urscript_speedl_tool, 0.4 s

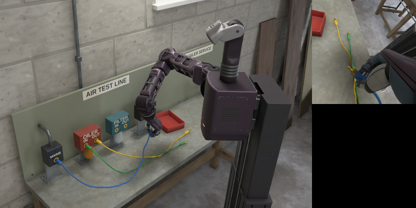R 6 929 1397, -32 92 21, 95 32 2, 11, tips 13 27 104, 18 51 106, 3 49 106, -11 44 103, -23 44 92. Base. Camera 1096, 2 48 88, 100 -3 0

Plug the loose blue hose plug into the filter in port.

speedl(in_tool([0.000, -0.122, 0.049, 0.58, -0.34, -0.83]), a=5)
rq_move(255)
set_thumb([-0.002, -0.001, 0.000])
set_index([0.001, -0.002, -0.001])
set_middle([0.000, 0.000, 0.000])
set_ring([-0.001, -0.003, -0.001])
set_little([0.000, 0.000, 0.000])
set_base([0.000, 0.000, 0.000])
